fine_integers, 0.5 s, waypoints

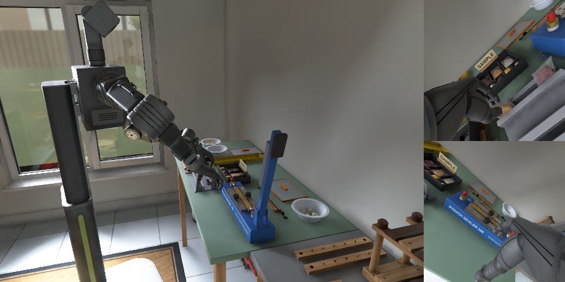R 344 -359 142, 0 0 -100, 94 -34 0, 74, tips 13 -4 105, 20 83 106, 6 83 105, -9 34 55, -18 33 50. L 521 -28 62, 0 0 -100, -96 26 0, 1, tips 13 -33 104, 19 -46 105, 5 -48 105, -8 -34 53, -18 -33 48. Base. Camera -105 -1188 652, 47 83 -32, 87 -50 -2
34415,-35919,14206,-25693,-18043,19,7450,1301,-399,10474,2046,8317,10557,558,8306,10521,-865,3389,5519,-1829,3294,4977,52064,-2765,6192,19080,-24957,-28,60,1259,-3343,10361,1942,-4575,10473,544,-4751,10453,-801,-3367,5321,-1819,-3298,4807,0,0,0

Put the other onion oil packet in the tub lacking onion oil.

34413,-35922,14207,-25697,-18047,23,7444,1307,-390,10477,2041,8312,10559,554,8323,10520,-876,3397,5436,-1812,3299,4983,52062,-2743,7774,19079,-24957,-27,58,1295,-3442,10290,1898,-4453,10439,542,-4665,10406,-801,-3467,5121,-1805,-3396,4663,-2,-1,2
